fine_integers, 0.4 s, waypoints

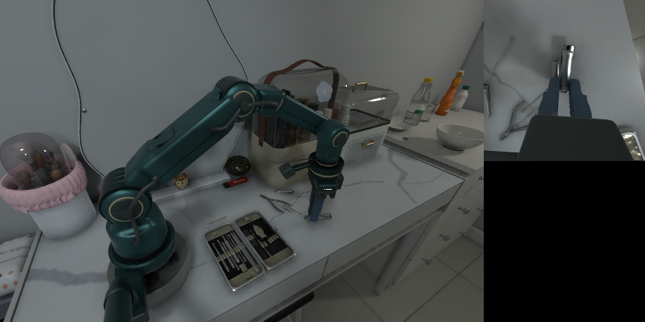R 384 -45 781, 9 8 -99, -46 -88 -11, 11. Camera 41 -320 1180, 39 76 -52, 89 -45 0
38355,-4523,78091,-29518,7278,-1074,1137

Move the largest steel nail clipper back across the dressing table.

45032,3299,77659,-26507,10743,-2165,644
